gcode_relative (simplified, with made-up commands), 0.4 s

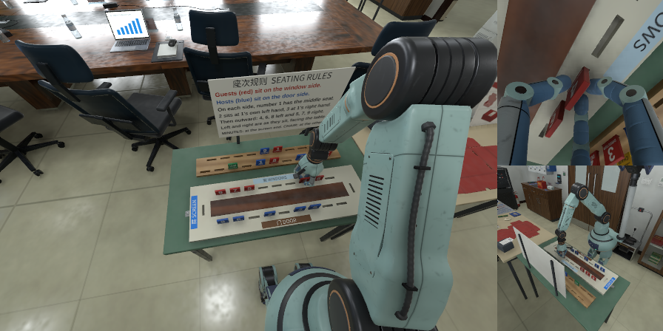R 413 -70 23, -2 -1 -100, 100 9 -2, 16, tips 0 -20 146, 11 9 145, -11 8 145. Base. Camera 43 205 719, 55 -4 -83, -7 -100 0

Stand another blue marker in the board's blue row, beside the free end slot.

G91 G1 X3.8 Y-0.2 Z24.0 A0.0 B0.0 C0.0 S27.1
M100 (thumb) 0.0 2.6 0.2
M100 (index) 2.5 0.3 1.0
M100 (middle) -2.3 0.4 0.9
